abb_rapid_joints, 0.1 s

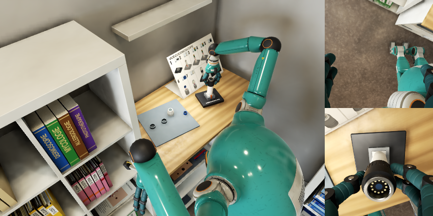R joints 48 138 -43 109 131 -65 129, 356 -514 145, 1 1 -100, -67 -74 -1, 35, tips 0 -27 146, 12 25 146, -12 25 146. L joints 73 137 -8 117 -34 106 -55, 265 339 345, 1 -1 -100, 0 -100 1, 126, tips 0 75 145, 12 -74 147, -12 -74 147. Torso joints 381. Base. Camera 11 621 1120, 38 -59 -71, -87 -48 -6
T_ROB_R: MoveAbsJ [47.6,138.4,-42.9,109.0,131.2,-65.4,128.9], vmax, fine, tool0;
T_ROB_R: g_MoveTo 35.2;
T_ROB_R: Set_thumb [0.0,-27.3,145.5];
T_ROB_R: Set_index [11.5,25.0,146.3];
T_ROB_R: Set_middle [-11.5,24.9,146.4];
T_ROB_L: MoveAbsJ [72.5,137.3,-7.5,117.5,-34.5,105.8,-55.4], vmax, fine, tool0;
T_ROB_L: g_MoveTo 126.1;
T_ROB_L: Set_thumb [0.0,75.1,145.4];
T_ROB_L: Set_index [11.5,-74.1,146.5];
T_ROB_L: Set_middle [-11.5,-74.1,146.5];
Set_torso [381.1];
Set_base [0.0,0.0,0.0];

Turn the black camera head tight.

T_ROB_R: MoveAbsJ [47.5,138.4,-42.9,109.0,131.3,-65.4,129.4], vmax, fine, tool0;
T_ROB_R: g_MoveTo 20.2;
T_ROB_R: Set_thumb [0.0,-18.3,142.4];
T_ROB_R: Set_index [11.5,19.0,144.3];
T_ROB_R: Set_middle [-11.5,17.7,144.6];
Set_base [-0.2,-0.1,0.0];
